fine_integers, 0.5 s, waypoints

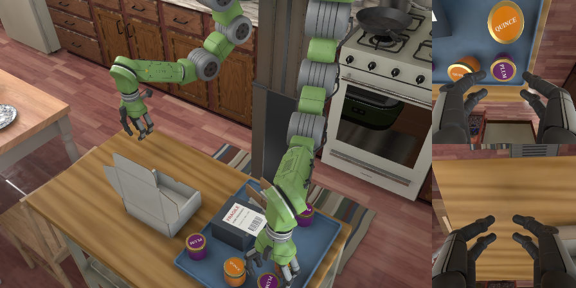R 426 -298 124, 0 0 -100, 0 100 0, 30, tips 18 -23 146, 18 23 146, -18 23 147, -18 -23 147. L 625 361 105, 17 0 -98, 0 100 0, 62, tips 18 39 147, 18 -39 147, -18 -38 146, -18 39 146. Base. Camera 1086 593 1004, -58 -47 -67, -60 80 -4
42586,-29807,12355,-27,31412,-36,2959,1842,-2277,14618,1842,2281,14644,-1842,2308,14680,-1842,-2252,14668,62466,36080,10531,2,29663,-15,6180,1848,3894,14662,1842,-3886,14694,-1842,-3837,14618,-1842,3880,14609,0,0,0

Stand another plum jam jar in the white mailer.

42582,-29807,12349,-39,31427,-40,3028,1842,-2297,14595,1842,2344,14632,-1842,2349,14636,-1842,-2271,14630,62046,35970,6028,-10,29673,-47,6142,1822,3962,14661,1842,-3878,14700,-1842,-3871,14621,-1842,3851,14611,10,-1,0
